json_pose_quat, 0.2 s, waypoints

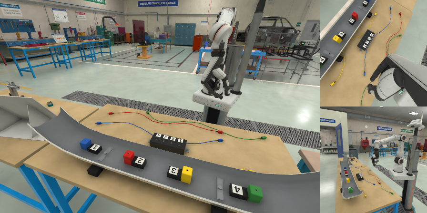R 470 190 279, -9 66 -75, 24 -71 -66, 3, tips 22 46 175, 23 78 176, 9 62 104, -14 57 92, -30 55 83. Base. Camera 1200 372 580, -68 -55 -48, -63 77 2
{"arm": {"position": [0.470, 0.190, 0.279], "rotation": [0.357, -0.925, -0.130, 0.001], "gripper": 0.003, "thumb": [0.022, 0.046, 0.175], "index": [0.023, 0.078, 0.176], "middle": [0.009, 0.062, 0.104], "ring": [-0.014, 0.057, 0.092], "little": [-0.030, 0.055, 0.083]}, "base": [0.000, 0.000, 0.000]}

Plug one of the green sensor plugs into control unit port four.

{"arm": {"position": [0.457, 0.219, 0.256], "rotation": [0.351, -0.932, -0.076, 0.059], "gripper": 0.007, "thumb": [0.021, 0.046, 0.177], "index": [0.022, 0.086, 0.178], "middle": [0.009, 0.062, 0.106], "ring": [-0.014, 0.057, 0.094], "little": [-0.029, 0.055, 0.085]}}
